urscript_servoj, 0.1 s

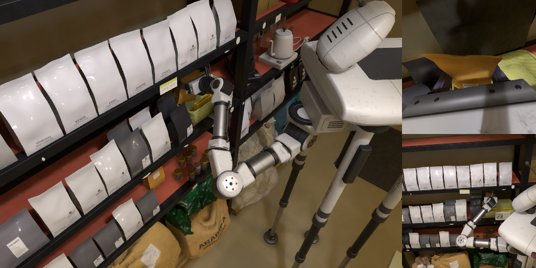R joints -37 80 59 134 -57 -67 -44, 666 -282 1220, 59 -73 -34, -78 -63 0, 72. Torso joints 675. Camera 673 813 1954, -5 -72 -69, -100 6 0
servoj([-0.6483, 1.4021, 1.0222, 2.3372, -0.9953, -1.1699, -0.7664])
rq_move(87)
set_torso([0.675])

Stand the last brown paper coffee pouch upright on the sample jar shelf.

servoj([-0.6885, 1.4201, 0.9439, 2.3598, -1.0576, -1.1582, -0.7544])
rq_move(90)
